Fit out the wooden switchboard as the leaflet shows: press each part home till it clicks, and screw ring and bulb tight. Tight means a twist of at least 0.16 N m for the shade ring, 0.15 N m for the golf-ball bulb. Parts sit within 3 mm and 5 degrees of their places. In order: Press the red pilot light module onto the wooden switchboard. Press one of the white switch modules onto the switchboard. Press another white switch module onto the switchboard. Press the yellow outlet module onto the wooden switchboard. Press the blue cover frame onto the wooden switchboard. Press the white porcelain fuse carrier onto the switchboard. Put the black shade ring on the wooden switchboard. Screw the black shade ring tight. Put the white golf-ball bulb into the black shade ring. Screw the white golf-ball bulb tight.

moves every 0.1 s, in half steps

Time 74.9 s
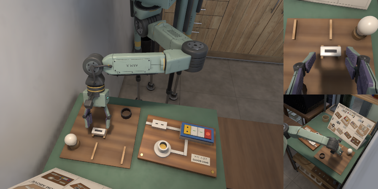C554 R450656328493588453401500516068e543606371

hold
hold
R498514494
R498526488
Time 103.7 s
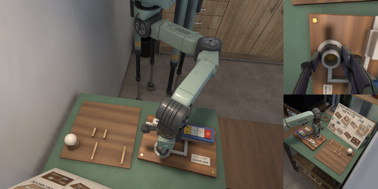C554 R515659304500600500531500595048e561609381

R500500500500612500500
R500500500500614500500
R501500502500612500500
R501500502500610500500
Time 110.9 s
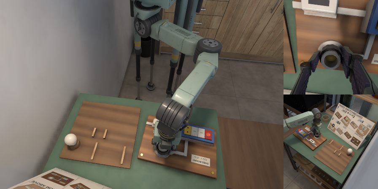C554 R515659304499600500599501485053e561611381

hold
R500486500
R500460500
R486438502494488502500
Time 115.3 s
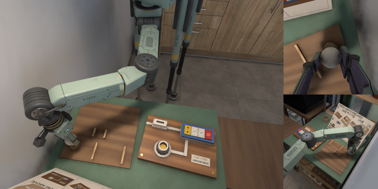C554 R424657312500600500414500550042e498613361

R500474500
R502448499500498500504
R515418500500490500500e502440508
R529404499500476500500e514418512
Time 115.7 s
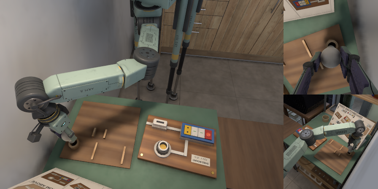C554 R426643312500600499411500546042e498606362

R559412494500450500500e540426515
R589434491502426499500e567450513
R608464489503410501500
R612484488502404499500
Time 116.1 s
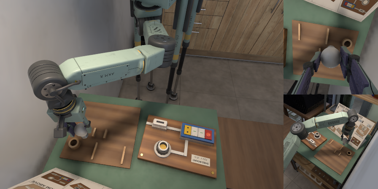C554 R446631310499600499400499490042e511594364

R616494489502400499500
R614500490502402499500
R616502489502402499500
R614500490502402499500
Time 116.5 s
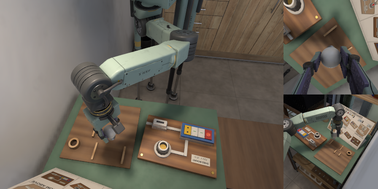C554 R470631308500600500433500426042e531592369

R616500489502400499500
R618500488500400500500
R616502489500402500500
R612504490502404499500e554498531
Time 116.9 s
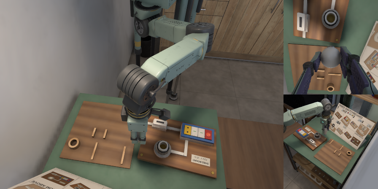C554 R496631306499600500501500400042e546590377

R612510488502404499500e549502531
R600520490500414500500e544502526
R571530493499438498500e533508519
R535536498499468498500
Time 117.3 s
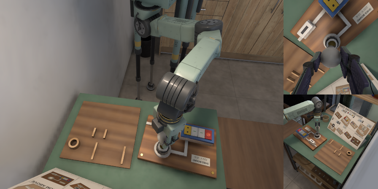C554 R514636304500600500552500415042e556591382

R512528498
R504510499500498500500
hold
hold
hold
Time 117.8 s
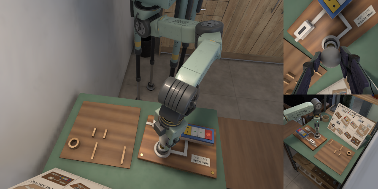C554 R515639304500600500555500416042e557593383

hold
R500508500
R500516500
R500520500
R500520500
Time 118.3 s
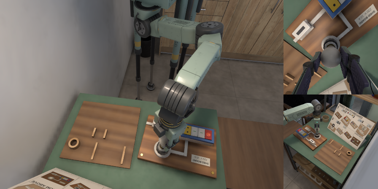C554 R515641304500600500555500416042e557594383

R500522500
R500522500
R500514500
hold
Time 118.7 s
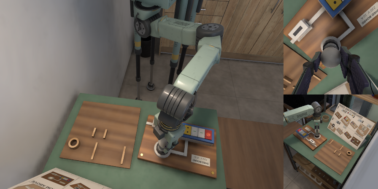C554 R515645304500600500555500416042e558596383

hold
R500502500500544500500
R502500499500590500500
R502500499500606500500
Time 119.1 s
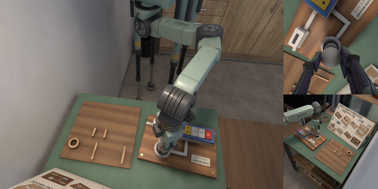C554 R515645304500600500525500403042e558597382

R502500499500608500500
R500500500500608500500
R500500500500606500500
R502500499500610500500
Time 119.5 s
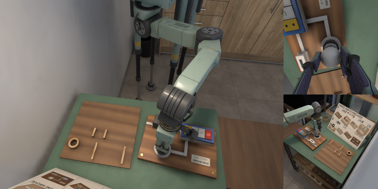C554 R515645304500600500448500414042e558599382

R501500497498610501500
R501500497498606501500
R499500498498606501500
R499500498498608501500
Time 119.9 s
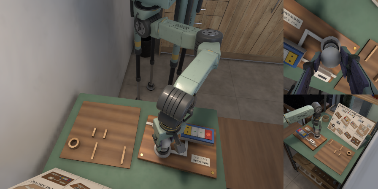C554 R515646304500600500403500478042e558601381

R499500498498610501500
R499500498500610500500
R499500498500608500500
R499500498498608501500
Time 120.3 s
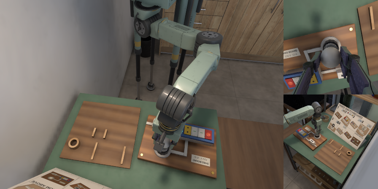C554 R515646304500600500417500555042e558603381

R499500498498608501500e501490502
R499500498500610500500
R500500500500610500500
R500500500500606500500
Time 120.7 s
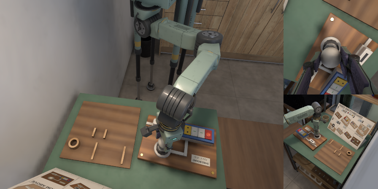C554 R515646304500600500483500599042e558602381

R500500500500608500500
R500500500500608500500
R500500500500608500500
R500500500500608500500e501492504
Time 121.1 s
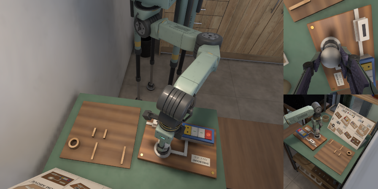C554 R515646304500600500559500581042e558604381

R500500500500608500500e502486506
R500500500500608500500
R500500500500606500500
R500500500500608500500
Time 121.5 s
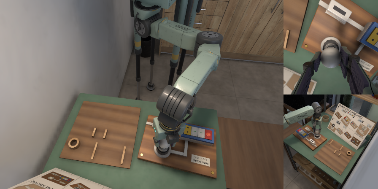C554 R515646304500600500599500514042e558603381

R500500500500602500500
R500500500500564500500
hold
hold
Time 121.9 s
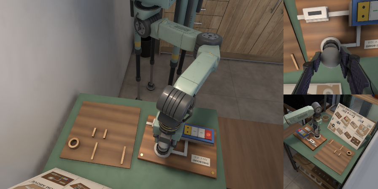C554 R515646304500600500594500466042e558604381

hold
R500500500500500500510
R500500500500500500509
hold
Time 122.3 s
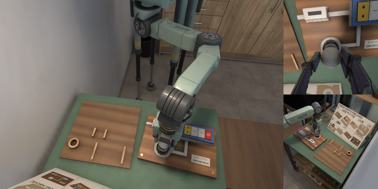C554 R515646304500600500594500465050e558604381

hold
R500500500500476500500
R500500500500432500500
R502500499500400500500
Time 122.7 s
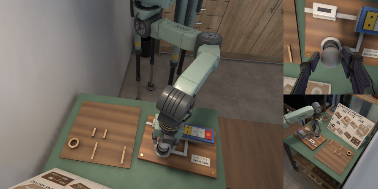C554 R515646304500600500600500497051e558603381

R500500500500392500500
R500500500500388500500
R500500500500390500500
R500500500500386500500
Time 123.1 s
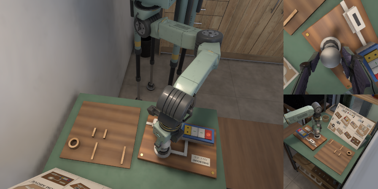C554 R515646304500600500569500572051e558601381

R500500500500390500500
R500500500500390500500
R500500500500390500500
R500500500500388500500
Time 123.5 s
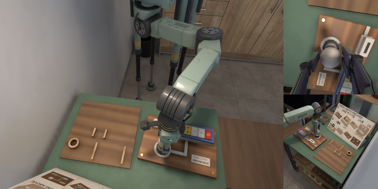C554 R515646304500600500494500600051e558599382

R500500500500390500500
R500500500500388500500
R500498500500390500500
R500498500500390500500
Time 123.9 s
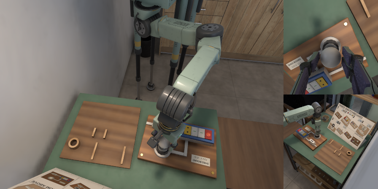C554 R515646304500600500422500562051e558596382

R500500500500390500500
R500500500500390500500
R500500500500388500500
R500500500500388500500
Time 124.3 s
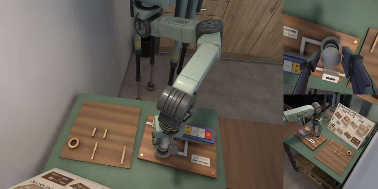C554 R515646304500600500401500485051e557593383

R500500500500388500500
R500500500500388500500
R500498500500390500500
R500500500500388500500e497488503
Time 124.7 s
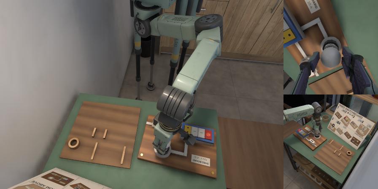C554 R515646304500600500444500417051e556589384

R500500500500388500500e500502500
R500500500500388500500
R500500500500388500500
R500500500500388500500
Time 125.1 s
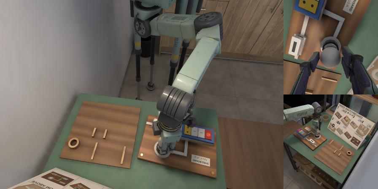C554 R515646304500600500524500403051e556587384

R500500500500388500500
R500500500500414500500
R500500500501458502500
hold
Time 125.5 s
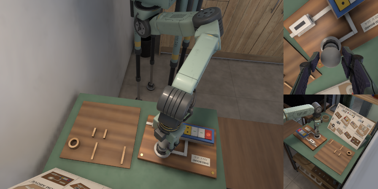C554 R515646304500600500568500426051e554584385

R500500500500500500500
R500500500500500500484
hold
hold
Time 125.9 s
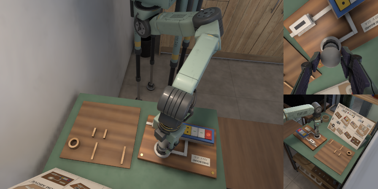C554 R515646304499600500568500426044e554584385

hold
hold
hold
R500500500500526500500
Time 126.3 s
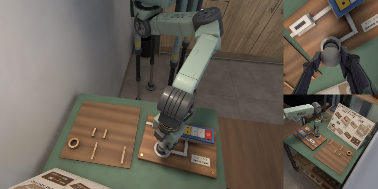C554 R515646304499600500566500425042e554584385

R500500500499570498500
R502500499499600498500
R502500499500610500500
R502500499498610501500
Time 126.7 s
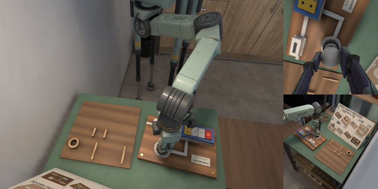C554 R515646304500600501498501400042e555587384

R502500499498612501500
R500500500500610500500
R500500500498612501500
R502500499498612501500
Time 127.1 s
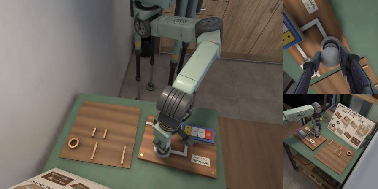C554 R515646304500600500425500434042e557591384

R501500497500610500500
R499500498500610500500
R499500498498612501500
R499500498498612501500
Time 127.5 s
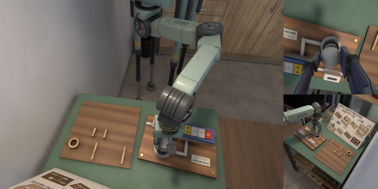C554 R515646304500600500401500510042e558595383

R500500500500610500500
R500500500501612502500
R500500500501612502500
R500500500500614500500
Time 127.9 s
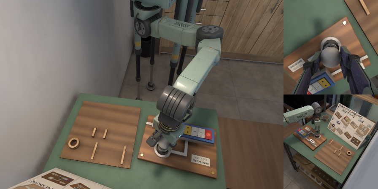C554 R515647304500600500441500581042e558598382

R500500500500612500500
R498500501500610500500
R498500501500610500500
R498500501500610500500
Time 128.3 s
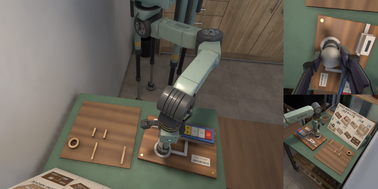C554 R515647304500600500520500598042e559600382

R500500500500612500500
R500500500500610500500
R500500500500614500500
R500500500500614500500
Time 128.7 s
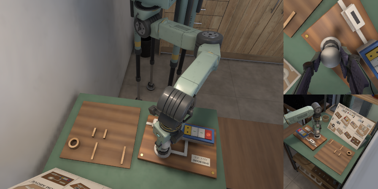C554 R515647304500600500585500552042e559603381

R500500500500612500500
R501500502500614500500
R501500502500612500500
R501500502500586500500
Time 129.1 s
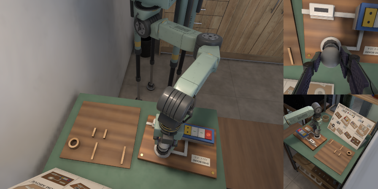C554 R515647304500600500596500473042e559604381

R500500500500544500500
hold
hold
R501500502500500500510
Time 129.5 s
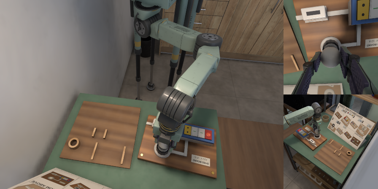C554 R515647304500600500593500463042e559605380

R501500502500500500509
hold
hold
R499500498500494500500
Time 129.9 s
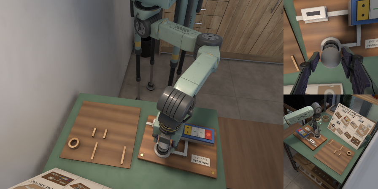C554 R515647304500600500593500464051e559605381

R500500500500460500500
R500500500500426500500
R500500500500410500500
R500500500500406500500
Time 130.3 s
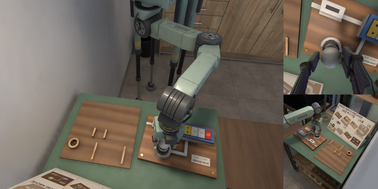C554 R515647304500600500599500517051e559604381

R500500500500404500500
R500500500500408500500e500500500
R500500500500408500500
R500500500500408500500
